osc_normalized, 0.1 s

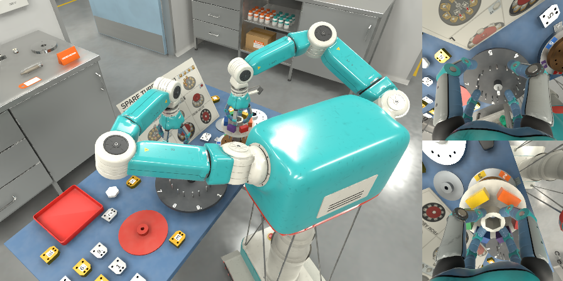R 339 110 166, 0 -1 -100, -72 69 0, 34, tips 0 -23 122, 24 0 122, 0 24 122, -23 0 122. L 339 368 167, 1 0 -100, 69 -73 1, 70, tips 0 42 123, 43 0 123, 0 -42 123, -42 0 123. Base. Camera -421 544 908, 66 -28 -70, -40 -91 -2

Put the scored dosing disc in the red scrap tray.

[-0.008, -0.060, 0.056, 0.000, 0.000, 0.014, 0.69, 0.000, 0.000, 0.000, 0.000, 0.000, 0.000, 0.000, 0.000, 0.000, 0.000, 0.000, 0.000, 0.001, -0.090, -0.003, 0.000, 0.000, 0.000, -0.12, 0.000, 0.000, 0.000, 0.000, 0.000, 0.000, 0.000, 0.000, 0.000, 0.000, 0.000, 0.000, 0.000, 0.000, 0.000]
